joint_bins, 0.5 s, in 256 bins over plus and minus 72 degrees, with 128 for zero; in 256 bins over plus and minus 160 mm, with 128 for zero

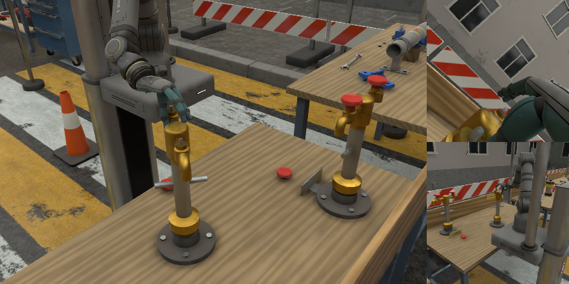R joints 41 14 -7 119 -65 -40 46, 483 -279 346, 54 -10 -83, 82 -15 55, 81, tips 11 -9 103, 18 89 104, 4 90 106. Torso joints 583. Base. Camera 1018 -743 727, -58 62 -53, 74 67 -3

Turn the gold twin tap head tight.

119 145 135 103 136 143 130 255 129 127 128 128 128 128 128 128 128 128 128 128 128
